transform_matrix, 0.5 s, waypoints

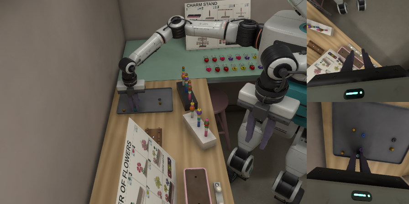R 433 -598 18, 0 0 -100, -64 77 0, 13. L 520 20 298, 0 0 -100, 0 100 0, 30. Base. Camera 1020 138 864, -53 -54 -66, -66 75 -9
right matrix: -0.771 -0.637 0.000 0.433 -0.637 0.771 0.003 -0.598 -0.002 0.002 -1.000 0.018; gripper: 0.013
left matrix: -1.000 -0.002 0.000 0.520 -0.002 1.000 0.003 0.020 0.000 0.003 -1.000 0.298; gripper: 0.030
base: 0.000 0.000 0.000

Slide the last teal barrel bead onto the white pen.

right matrix: -0.765 -0.644 0.002 0.426 -0.644 0.765 0.002 -0.578 -0.002 0.000 -1.000 0.060; gripper: 0.000
